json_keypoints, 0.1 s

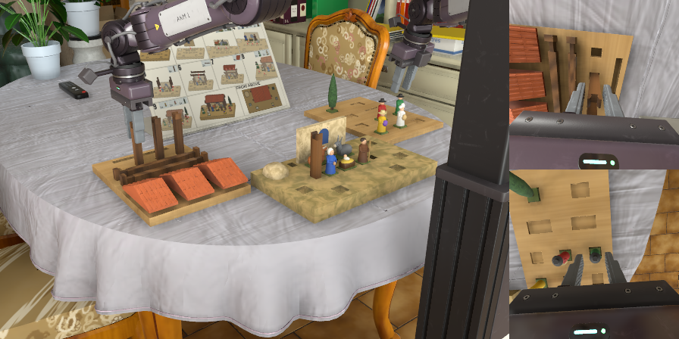R 396 -387 864, 26 0 -97, -2 -100 0, 35. L 523 316 858, 0 0 -100, 100 -1 0, 28. Base. Camera -487 718 1252, 74 -52 -42, -58 -81 -2
{"right": {"points": [364.8, -386.1, 979.8, 396.0, -359.2, 863.8, 395.2, -413.8, 863.8]}, "left": {"points": [523.6, 315.7, 977.9, 547.4, 315.7, 857.8, 499.1, 316.3, 858.0]}, "base": [0.0, 0.0, 0.000]}

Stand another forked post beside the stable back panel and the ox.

{"right": {"points": [364.8, -386.1, 979.9, 396.0, -359.1, 864.0, 395.1, -413.8, 863.9]}, "left": {"points": [523.4, 315.5, 977.9, 533.3, 315.8, 857.9, 513.0, 316.0, 857.9]}, "base": [-0.2, 0.0, 0.000]}
